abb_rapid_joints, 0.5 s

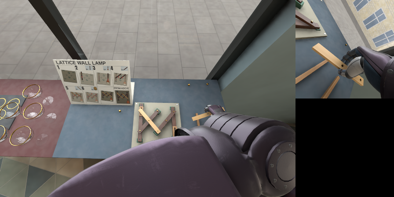R joints -60 38 22 106 15 -15 23, 191 -443 91, 8 -20 -98, 99 -10 10, 19, tips 13 24 104, 20 56 105, 5 56 105, -8 34 51, -18 34 46. Torso joints 848. Base. Head -22 63. Camera 107 -28 749, 42 -17 -89, -38 -92 0
MoveAbsJ [-60.4,38.3,21.9,106.5,15.2,-15.0,22.9], vmax, fine, tool0;
g_MoveTo 19.3;
Set_thumb [12.5,24.0,104.1];
Set_index [20.2,55.9,105.1];
Set_middle [5.2,55.9,104.6];
Set_ring [-8.0,34.4,50.6];
Set_little [-17.9,33.8,45.9];
Set_torso [847.6];
Set_base [0.0,0.0,0.0];
Set_head [-22.4,62.9];

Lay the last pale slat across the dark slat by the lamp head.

MoveAbsJ [-65.5,41.6,17.8,118.6,0.1,-13.3,8.2], vmax, fine, tool0;
g_MoveTo 4.3;
Set_thumb [13.1,26.9,103.5];
Set_index [19.8,54.9,105.2];
Set_middle [5.1,54.5,104.5];
Set_ring [-8.1,34.1,51.0];
Set_little [-17.6,33.8,46.1];
